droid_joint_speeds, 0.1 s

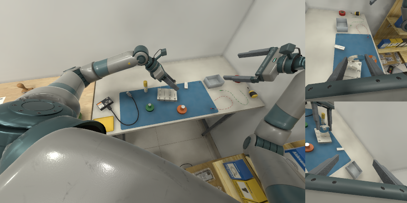R joints 44 11 -2 104 55 -104 123, 704 -125 245, 41 67 -62, 90 -18 40, 128. L joints 44 48 -48 120 -105 63 9, 570 119 118, 26 -66 -71, -77 -58 26, 64. Torso joints 792. Camera 118 33 622, 48 25 -84, 45 -89 0

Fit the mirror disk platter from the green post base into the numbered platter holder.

[0.00, 0.00, 0.00, 0.00, 0.00, 0.00, 0.00, 0.00, 0.04, -0.03, -0.07, -0.05, -0.06, -0.07, -0.65, 0.57, 0.000]
